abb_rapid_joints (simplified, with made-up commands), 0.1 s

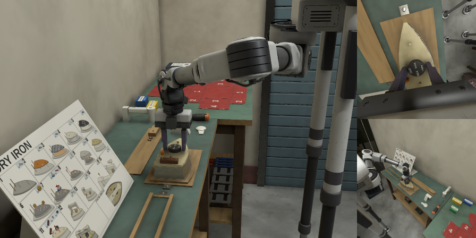R joints -75 102 105 131 90 71 36, 591 78 876, 0 0 -100, -100 0 0, 49. Torso joints 668. Base. Camera 361 1179 1399, 18 -92 -36, -98 -18 -3
MoveAbsJ [-75.1,102.5,104.6,130.9,89.8,71.0,35.9], v10, fine, tool0;
g_MoveTo 49.3;
Set_torso [667.8];
Set_base [0.0,0.0,0.0];

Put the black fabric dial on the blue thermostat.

g_MoveTo 55.8;
Set_base [-0.1,0.0,0.0];
